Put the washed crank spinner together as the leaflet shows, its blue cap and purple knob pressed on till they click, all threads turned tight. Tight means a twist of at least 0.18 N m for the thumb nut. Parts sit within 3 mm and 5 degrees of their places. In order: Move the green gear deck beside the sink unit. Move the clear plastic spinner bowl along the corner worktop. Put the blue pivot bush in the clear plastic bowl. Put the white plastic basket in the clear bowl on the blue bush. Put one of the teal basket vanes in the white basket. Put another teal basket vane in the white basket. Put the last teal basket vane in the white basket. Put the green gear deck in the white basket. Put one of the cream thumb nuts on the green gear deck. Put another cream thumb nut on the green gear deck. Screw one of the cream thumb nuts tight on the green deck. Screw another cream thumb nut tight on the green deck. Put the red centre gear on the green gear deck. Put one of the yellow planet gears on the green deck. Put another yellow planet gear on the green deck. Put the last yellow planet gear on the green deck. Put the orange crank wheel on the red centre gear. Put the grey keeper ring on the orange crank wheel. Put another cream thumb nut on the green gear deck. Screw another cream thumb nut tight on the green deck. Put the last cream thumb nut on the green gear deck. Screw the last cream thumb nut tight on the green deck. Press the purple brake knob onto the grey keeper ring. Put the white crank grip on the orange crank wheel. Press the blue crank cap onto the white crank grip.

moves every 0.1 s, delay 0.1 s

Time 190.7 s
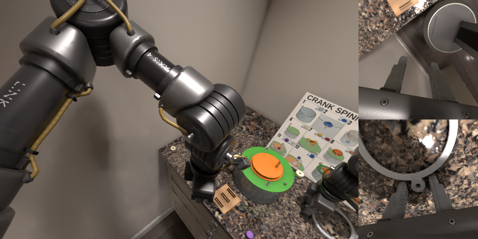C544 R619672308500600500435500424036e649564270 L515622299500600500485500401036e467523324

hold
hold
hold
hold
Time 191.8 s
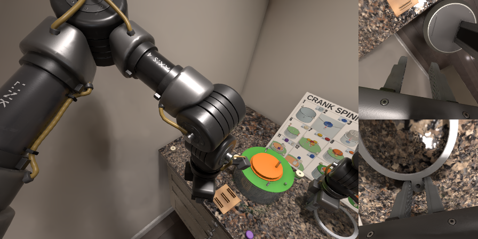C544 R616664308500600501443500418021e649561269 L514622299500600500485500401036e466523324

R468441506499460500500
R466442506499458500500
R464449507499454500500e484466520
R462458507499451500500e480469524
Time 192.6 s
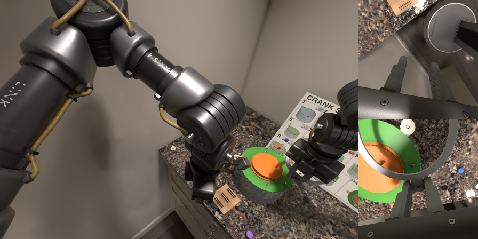C544 R587628314500600500566500425021e637537284 L515622299500600500485500401036e467523324

R468524506500459500500e475513529
R478522504500471500500e481513521
R489513502500485501500e490507510
R496504500e499503502
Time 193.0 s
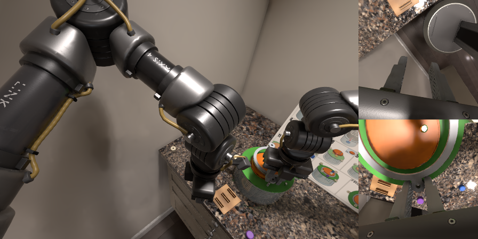C544 R575637315500600500595499469021e626541296 L515622299500600500485500401036e467523323

hold
R500499499500500500500
R500500500
hold
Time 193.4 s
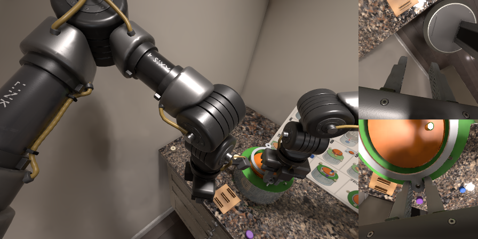C544 R574637316500600500596500471021e626542297 L514622299500600500485500401036e467523324

hold
R501500500
R502502499501499500500
R501505499
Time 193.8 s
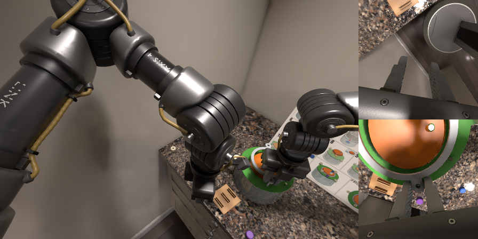C544 R575637316500600500596500471021e626542297 L515622299500600500485500401036e467523324

R500507500
R500505500
R500502500
hold
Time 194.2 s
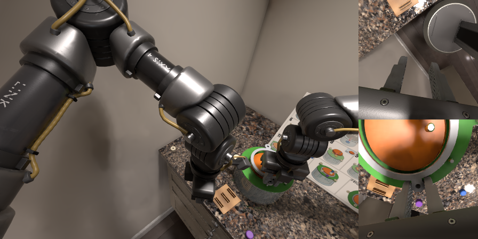C544 R575640316500600500596500472021e626544297 L515622299500600500485500401036e467523324

hold
R500506500
R500512500
R500513500
R500510500
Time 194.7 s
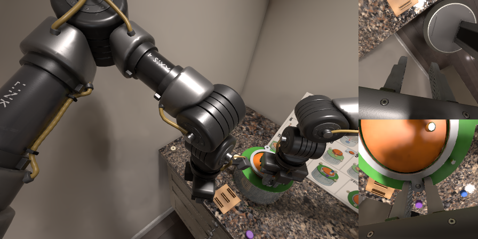C544 R575642316500600500596500472021e626546298 L515622299500600500485500401036e467523324

hold
hold
hold
R500500500500500500511
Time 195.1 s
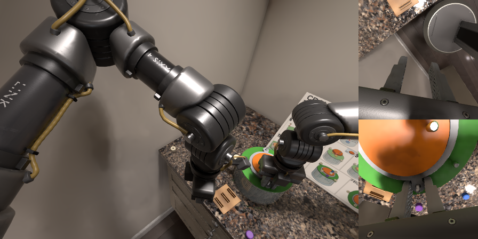C544 R575645316500600500596500472021e626548298 L515622299500600500485500401036e467523324

hold
hold
hold
R499493499500500500508
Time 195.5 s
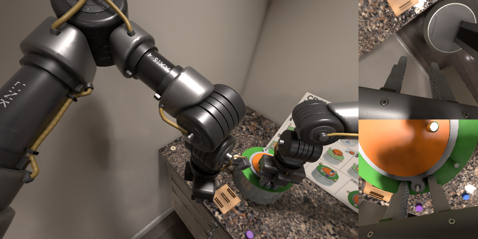C544 R575645316500600500596500472032e626548298 L515622299500600500485500401036e467523324

R499479500
R500468500
R500465499
R500473499e498478495
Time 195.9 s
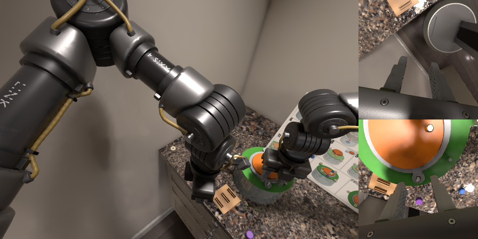C544 R575635316500600500596500472040e627542296 L515622299500600500485500401036e467523324

R499486500
hold
hold
hold
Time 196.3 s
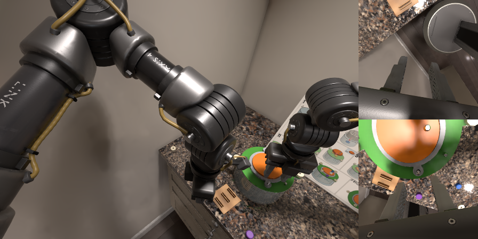C544 R575630316500600500596500472040e627536295 L515622299500600500485500401036e467523324

hold
B500500505
B500500518
B500500531
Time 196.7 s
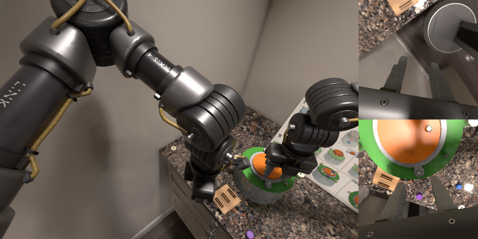C544 R575630316500600500596500472040e627536294 L514622299500600500485500401036e467523324

B500500534
B500500522
hold
hold
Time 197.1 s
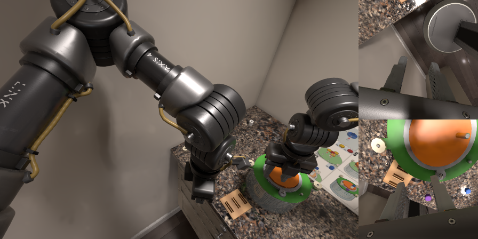C544 R575630315500600500596500472040e628536294 L515622299500600500485500401036e468523323

R504500498500500500500
hold
hold
R497500501
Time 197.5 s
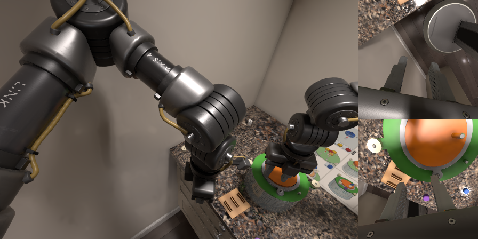C544 R575630316500600500596500472040e625536296 L514622299500600500485500401036e466523324

hold
hold
hold
hold
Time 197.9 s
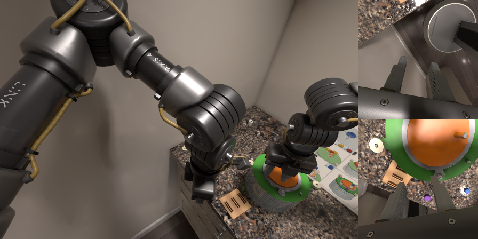C544 R575630316500600500596500472040e626536295 L515622299500600500485500401036e467523324

R491503507499508500500
R480507515497517501500
R466512525496528502500
R457516533495537503500
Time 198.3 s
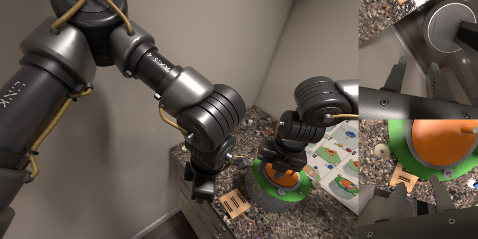C544 R570632320499600497590500456040e623538299 L515622299500600500485500401036e467523324

R453517537495541504500
R451518538496543506500
R451518538497543506500e466525520
R450518539498544507500e466524517
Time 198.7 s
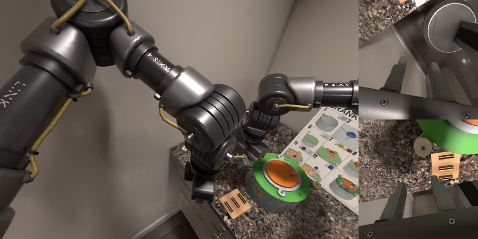C544 R550640335489599493549499413040e608547309 L515622299500600500485500401036e467523323

R450517540500544507500e468527514
R450518541501544507500
R450518542502544507500
R452518542502543507500
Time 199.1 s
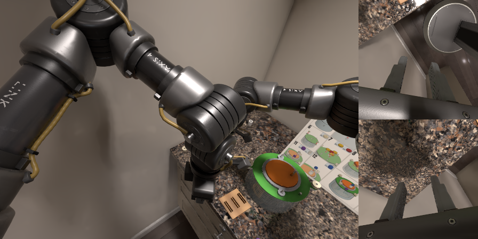C544 R528647352478598502487500401040e593559316 L515622299500600500485500401036e467523324

R453517542504543507500
R456516540505541505500
R465512532505533504500
R476508523504523503500
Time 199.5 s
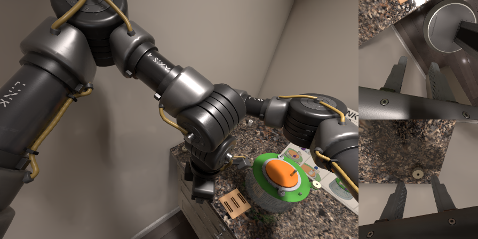C544 R509655368477595520433499425040e574571318 L515622299500600500485500401036e467523324

R489504513503512501500
R497501505501504500500
hold
hold
